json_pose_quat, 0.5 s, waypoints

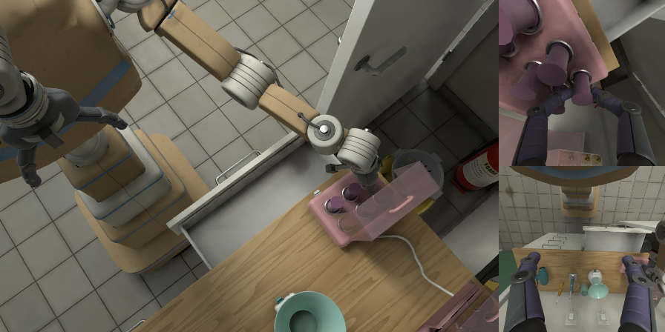R 281 44 644, 0 0 -100, 0 100 0, 126, tips 0 -74 146, 0 74 147. L 562 535 244, 20 32 -93, -83 55 1, 25, tips 0 21 146, 0 -20 146. Camera 596 122 1193, -24 19 -95, 61 79 0
{"right": {"position": [0.281, 0.044, 0.644], "rotation": [0.001, 0.000, -1.000, 0.001], "gripper": 0.126, "thumb": [0.000, -0.074, 0.146], "index": [0.000, 0.074, 0.147]}, "left": {"position": [0.562, 0.535, 0.244], "rotation": [0.168, -0.465, 0.864, 0.094], "gripper": 0.025, "thumb": [0.000, 0.021, 0.146], "index": [0.000, -0.020, 0.146]}}

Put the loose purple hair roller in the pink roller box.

{"right": {"position": [0.281, 0.043, 0.645], "rotation": [0.002, -0.001, -1.000, 0.000]}, "left": {"position": [0.563, 0.537, 0.244], "rotation": [0.148, -0.466, 0.868, 0.085], "gripper": 0.010, "thumb": [0.000, 0.009, 0.142], "index": [0.000, -0.003, 0.140]}}
